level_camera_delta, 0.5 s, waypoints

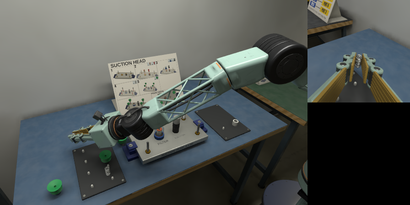R -328 604 616, -82 47 31, 36 1 93, 16. Base. Camera 707, 0 57 82, 100 -1 0

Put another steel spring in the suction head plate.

R695448477500502497493 B500500500
